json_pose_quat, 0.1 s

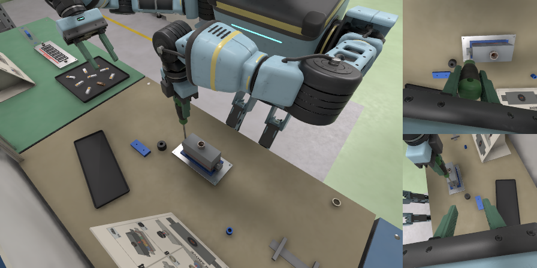R 503 -260 1166, 6 66 -75, 100 -9 1, 49. L 426 -49 1054, 0 1 -100, 26 96 1, 33. Base. Camera 731 288 1504, -47 -41 -78, -65 76 -1
{"right": {"position": [0.503, -0.260, 1.166], "rotation": [0.235, -0.689, -0.634, -0.262], "gripper": 0.049}, "left": {"position": [0.426, -0.049, 1.054], "rotation": [0.003, -0.133, -0.991, -0.005], "gripper": 0.033}, "base": [0.000, 0.000, 0.000]}

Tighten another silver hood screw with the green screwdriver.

{"right": {"position": [0.503, -0.261, 1.166]}, "left": {"position": [0.426, -0.049, 1.056], "rotation": [0.003, -0.257, -0.966, -0.001], "gripper": 0.000}}
